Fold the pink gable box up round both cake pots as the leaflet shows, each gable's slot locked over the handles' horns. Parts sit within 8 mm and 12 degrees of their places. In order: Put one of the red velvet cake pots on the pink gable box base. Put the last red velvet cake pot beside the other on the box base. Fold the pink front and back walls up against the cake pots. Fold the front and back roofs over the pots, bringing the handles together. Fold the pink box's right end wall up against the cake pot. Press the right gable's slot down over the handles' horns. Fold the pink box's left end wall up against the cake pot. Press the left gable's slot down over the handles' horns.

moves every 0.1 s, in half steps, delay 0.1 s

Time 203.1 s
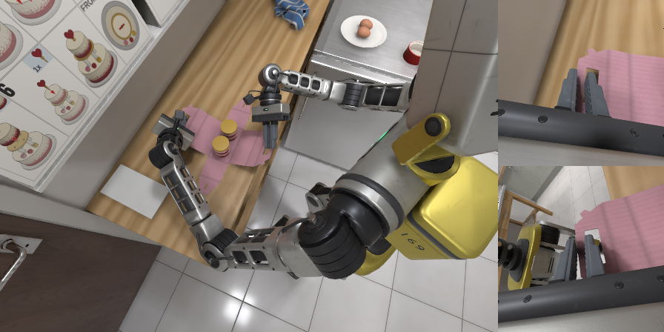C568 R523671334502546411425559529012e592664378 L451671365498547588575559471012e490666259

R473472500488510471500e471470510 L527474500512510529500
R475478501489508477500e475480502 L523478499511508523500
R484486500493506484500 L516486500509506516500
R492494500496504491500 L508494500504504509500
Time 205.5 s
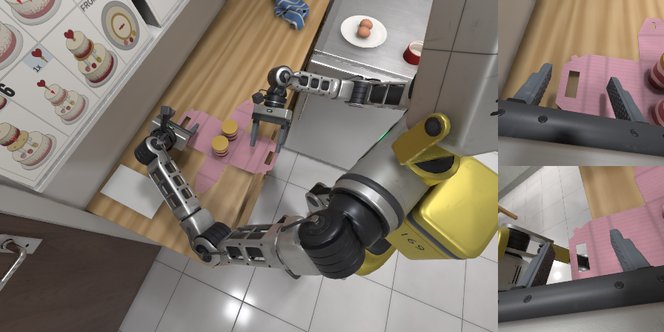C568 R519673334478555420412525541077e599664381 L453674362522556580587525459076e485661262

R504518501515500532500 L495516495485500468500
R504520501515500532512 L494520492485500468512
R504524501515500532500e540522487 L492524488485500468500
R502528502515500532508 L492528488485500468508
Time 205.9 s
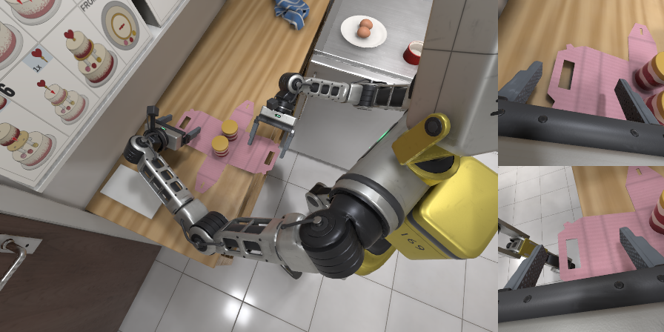C568 R520678334464557426409497542101e607668381 L452678361536557573590498457100e482657268

R501530504514500530500 L495532487484500470500
R501528504511500523500 L494528488487500477500
R500520502509500516500 L498518491493498486500
R500510502504500509500 L499508496495498493500
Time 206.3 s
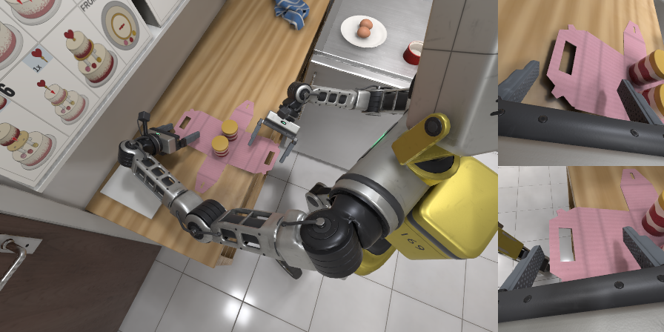C568 R520684335452556432412475541109e615672378 L451684358548556568587475459108e481652275

hold
hold
L500502500
hold
hold
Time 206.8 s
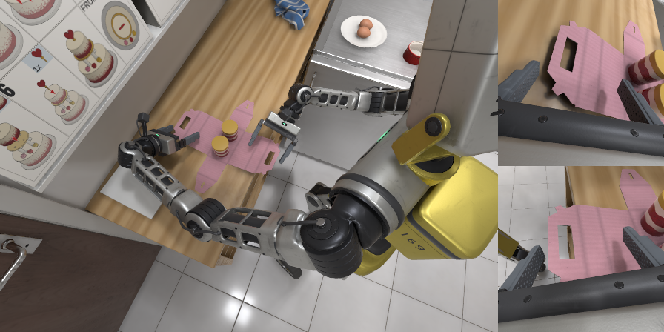C568 R520685335451555432413472541109e616672377 L451685358549556567587473459108e481652276

R487494505 L510500494500502498500
R477488509500502500500 L521498490
R482484508 L516492493
R491484504 L507484497e506508493
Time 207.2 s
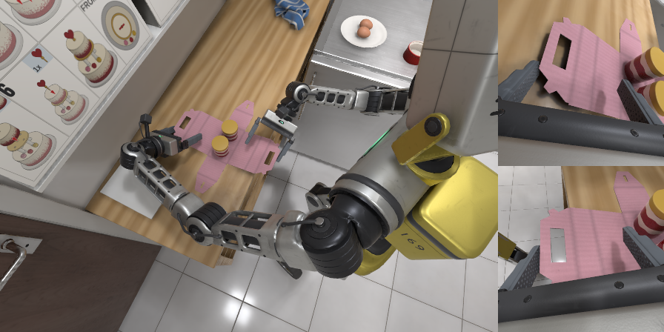C568 R517683336451555433413472541109e614672377 L454684356550555567587472459108e481653273

R491474504 L507472497
R488462506 L512462494
R484454509 L516452491
R479450510 L521450490
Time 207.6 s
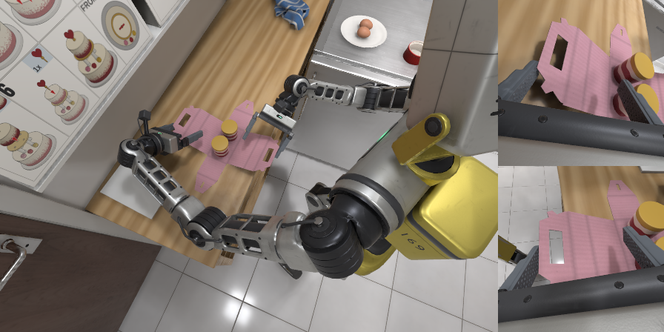C568 R515676337451555433413473541109e611670379 L455677355549555567587472459109e481654271

R470448514 L527448488
R463448516 L535446483
R459450519 L542448479
R454456522 L546454478
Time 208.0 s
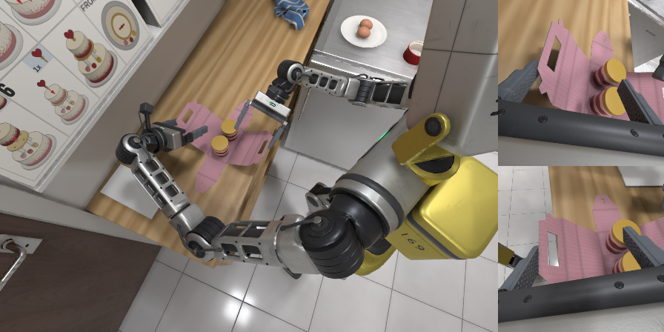C568 R508665340451555433413473541109e602665382 L462665352549556567587472459108e481655265

R449462525 L550460477e511514470
R447468525 L553466473
R445474526 L558472472
R445480526e448470492 L558478472
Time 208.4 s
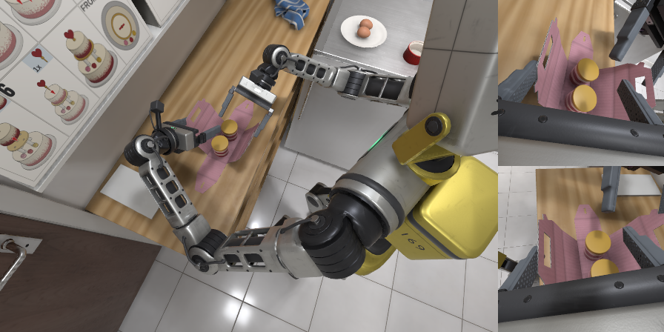C568 R497657346451555433413473541109e591657384 L474657347549555567587472459108e483658257

R447486525 L553486475502502500500
R454492522 L546494478503502503500
R472496514 L530510486507500514500
R490498506 L512524494513500523500
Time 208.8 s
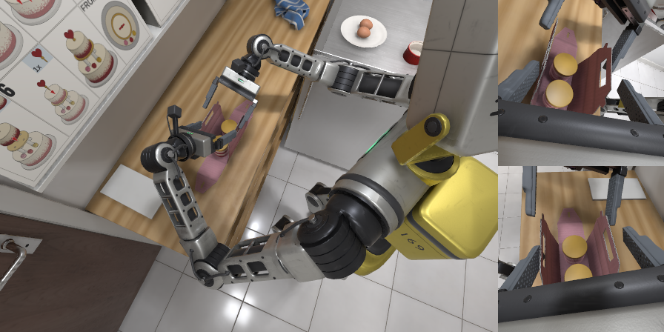C568 R486654351451555433413473541109e581650382 L484655341548556568588476458108e486661250

L496532501514500528500
R503496505 L487534505512500527496
R517486524500500498500 L488532506508500518500
R532476548501500494500 L495528503504500509484
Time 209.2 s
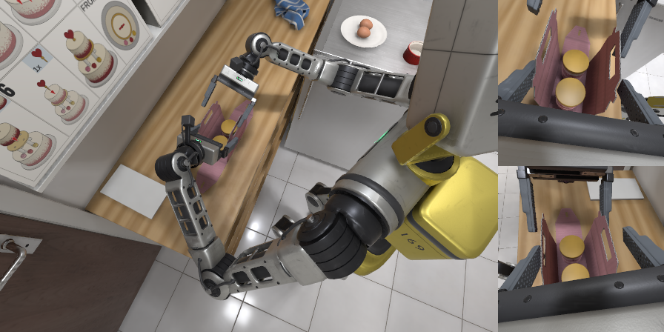C568 R486653352451555433413473541109e580649382 L483662342536557573590498457104e490663244

R541492565504502484500 L500518502
R543516573504504474500 L500508502500500500494
R539540570506504473500
R533560561508502475493 L500502500500500500497
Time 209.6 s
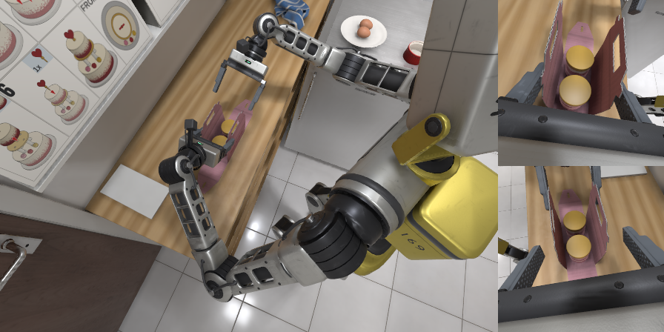C568 R495654367457563436411484543109e584645388 L483665342535557574590500457087e491665243

R524580547507500477500
R516594537506500481492
R514596530507502485500
R513588525507502487494
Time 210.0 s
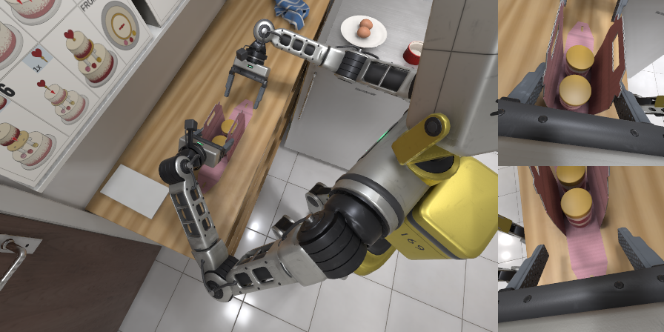C568 R500672377468573439410496543096e585644390 L483665342535557574590500457084e492665243

R508564518504500491500
R504538511503500495500 L500500500500500500503
R503518507
L500500500500500500497
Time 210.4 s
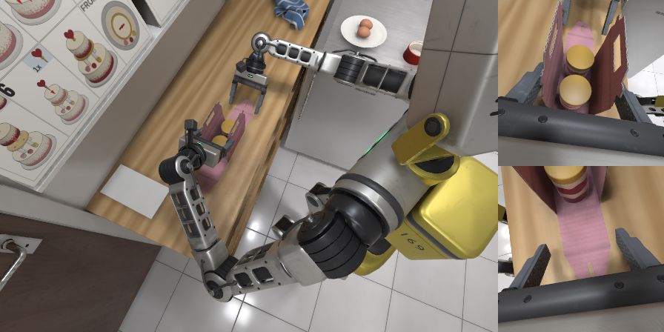C568 R501684380472576442410500543090e585646388 L483665342535557574590500457087e492665243

R500500500
hold
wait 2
R498504500
R495510497500498498500 L500500500500498500500
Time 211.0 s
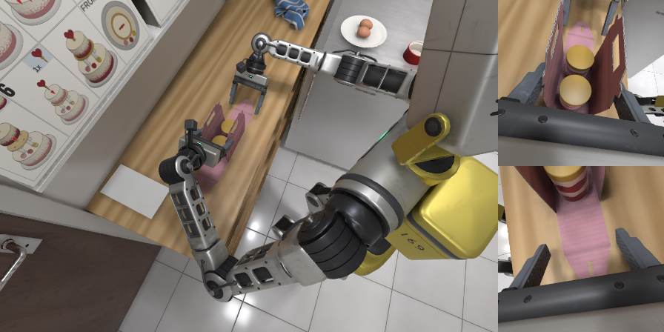C568 R501684380472576442410500543090e585646388 L483665342535557574590500457084e492665243

R493518494500496498500 L502500502498496500500
R491522494500494500500 L502500502498496500494e505506503
R495522497
R497516497 L502500500500498500490
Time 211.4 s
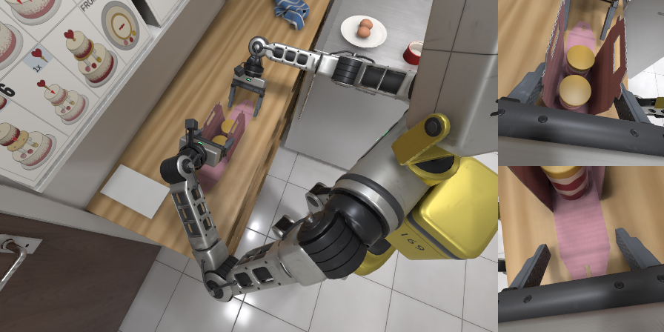C568 R500688379474577441409500541090e582645386 L483665342534558574591500459080e492665243

R500510500 L502500500500500500490
R500506500 L500500500500500500490
L500500500500500500490
L500500500500500500490
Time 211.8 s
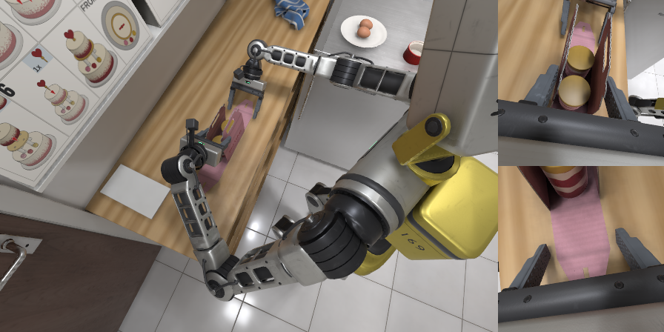C568 R500690379474576441408500540090e581646386 L484665343533558575591500460061e492666243

R500504500500500498481 L500500502500500500490
L500502502500500500490
L500502500500500500490
L500500500500500500493
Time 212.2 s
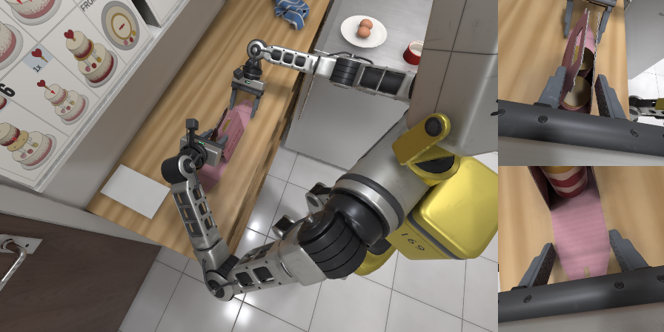C568 R500690379474577441408500540074e581645385 L483665343533558575592500460041e492666243

hold
R500504498500500500497 L500500500
L500502500
L500504500
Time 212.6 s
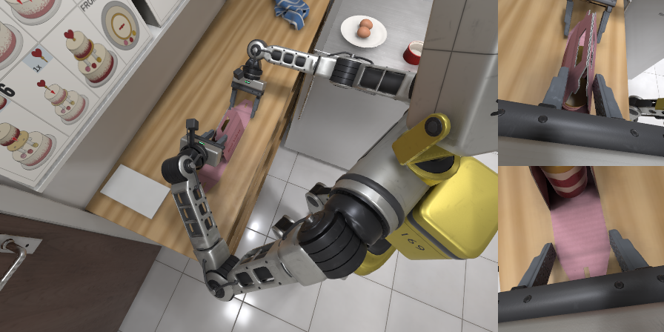C568 R500690379474577441408500540074e581646386 L484665343533558575592500460034e492666243

L500506500500500498490
L500508500500500498490
R500504500 L500506500500500500490
L500506500498500500490
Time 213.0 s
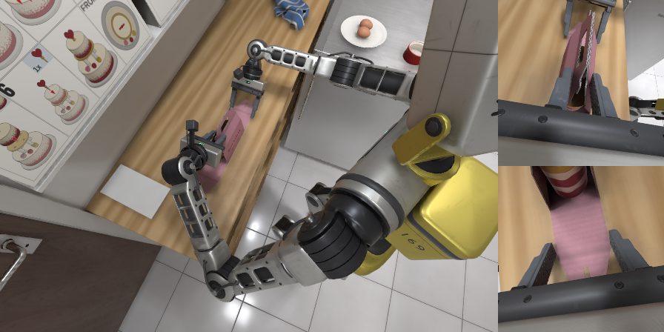C568 R500690379474577441408500540074e581646385 L484665343533557575592500460025e493666243

L498502502500500500494
hold
L500500502500500500493
hold
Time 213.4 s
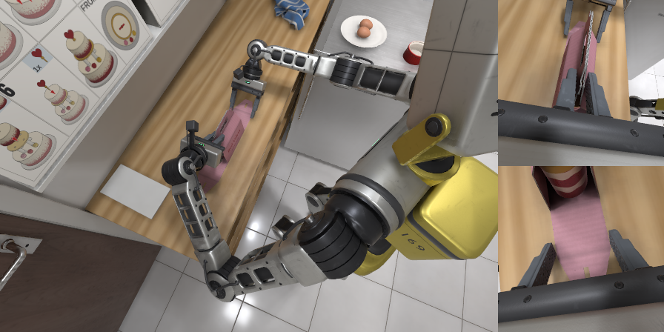C568 R500690379474576441408500540074e581646385 L483666343533557575591500460007e493666243

L500502500498500500497
hold
L500502500500500502504
hold
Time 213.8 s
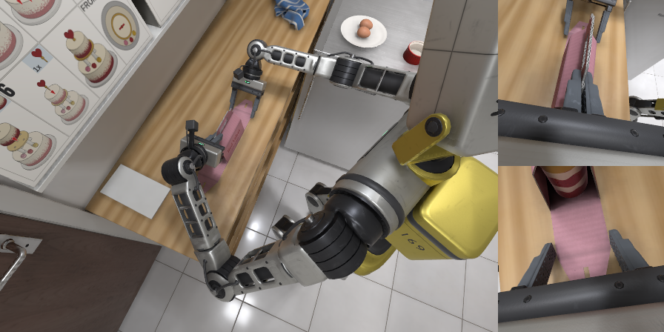C568 R500690379474576441408500540074e581646385 L484666343533557575592499460003e493666243

hold
R500500500 L500500500500500500500
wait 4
R500502500 L500502502
R500504500 L500504502
L500506502498500500500
hold
